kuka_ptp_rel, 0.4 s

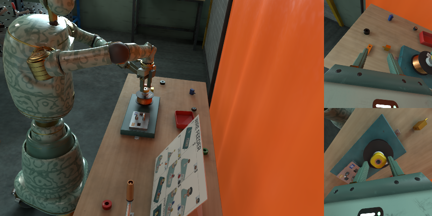R joints 116 6 -116 76 136 -85 127, 541 -14 131, 0 -1 -100, 63 77 0, 56. L joints 52 52 -59 137 47 -104 -77, 505 206 127, 79 0 -61, 1 -100 1, 56. Torso joints 272. Base. Camera 384 -1373 886, 16 83 -54, 99 -13 9

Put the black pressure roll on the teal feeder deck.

R: PTP_REL {A1 2.53, A2 6.83, A3 6.52, A4 2.69, A5 4.42, A6 -10.92, A7 -19.16}
L: PTP_REL {A1 0.03, A2 -0.03, A3 -0.01, A4 -0.13, A5 0.00, A6 0.10, A7 -0.08}
